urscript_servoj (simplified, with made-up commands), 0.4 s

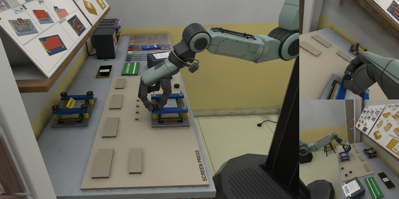R joints 4 4 102 -13 -70 21, 609 -59 74, 2 -1 -100, 91 -40 2, 14, tips 19 39 148, 31 72 150, 8 72 150, -14 50 72. Torso joints 731. Base. Camera 853 602 504, -28 -82 -50, -94 34 -3
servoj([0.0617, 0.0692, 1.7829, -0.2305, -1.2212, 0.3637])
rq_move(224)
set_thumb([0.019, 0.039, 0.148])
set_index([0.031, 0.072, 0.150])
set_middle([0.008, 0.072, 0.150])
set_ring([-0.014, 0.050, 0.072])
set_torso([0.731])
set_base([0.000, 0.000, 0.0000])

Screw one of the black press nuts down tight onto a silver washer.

servoj([-0.0610, 0.1421, 1.6952, -0.5268, -1.4285, 0.9104])
rq_move(255)
set_thumb([0.023, 0.063, 0.140])
set_index([0.029, 0.060, 0.146])
set_middle([0.007, 0.059, 0.144])
set_ring([-0.014, 0.051, 0.068])
set_base([0.000, 0.000, -0.0002])
